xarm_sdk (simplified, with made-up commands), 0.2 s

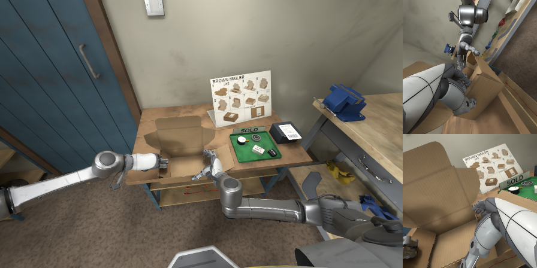R 518 -64 64, 47 67 -57, 83 -56 3, 104, tips 7 -23 126, 24 126 126, 6 126 127, -11 126 123. L 543 116 60, 43 -28 -86, 11 96 -27, 17, tips 17 -38 132, 25 -73 135, 6 -70 134, -11 -45 64. Base. Head -9 46. Camera 130 -13 673, 69 -12 -72, -16 -99 0
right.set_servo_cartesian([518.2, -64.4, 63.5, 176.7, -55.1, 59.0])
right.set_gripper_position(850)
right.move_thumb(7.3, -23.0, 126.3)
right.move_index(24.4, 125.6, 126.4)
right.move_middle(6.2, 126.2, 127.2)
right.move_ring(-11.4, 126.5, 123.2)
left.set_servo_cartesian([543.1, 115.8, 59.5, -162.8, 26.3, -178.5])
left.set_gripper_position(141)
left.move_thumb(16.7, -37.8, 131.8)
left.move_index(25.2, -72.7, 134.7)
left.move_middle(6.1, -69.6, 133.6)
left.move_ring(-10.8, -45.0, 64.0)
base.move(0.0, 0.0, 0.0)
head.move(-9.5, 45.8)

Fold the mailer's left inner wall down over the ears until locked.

right.set_servo_cartesian([518.4, -63.3, 61.6, 177.9, -55.0, 58.1])
right.set_gripper_position(846)
right.move_thumb(7.1, -23.1, 126.2)
right.move_index(21.9, 122.5, 128.0)
right.move_middle(6.2, 125.7, 126.7)
right.move_ring(-11.3, 126.9, 123.2)
left.set_servo_cartesian([542.4, 115.5, 43.7, -167.9, 29.1, -178.8])
left.set_gripper_position(31)
left.move_thumb(16.8, -47.3, 129.3)
left.move_index(24.9, -64.6, 133.5)
left.move_middle(6.1, -65.8, 132.9)
left.move_ring(-10.8, -46.0, 62.1)
base.move(0.0, 0.1, 0.0)
